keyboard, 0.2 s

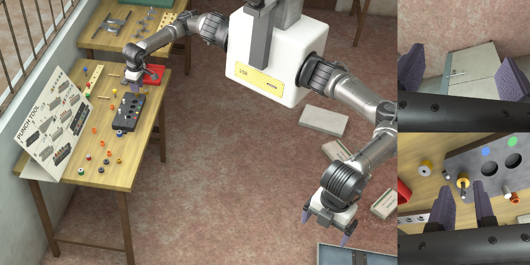R -240 1348 1663, 0 100 0, -33 0 -94, 27. L 333 991 694, 0 100 0, 78 0 -62, 94. Base. Camera 1428, 2 70 72, 100 -2 0

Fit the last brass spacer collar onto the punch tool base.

R> a2 r21 s19 z7
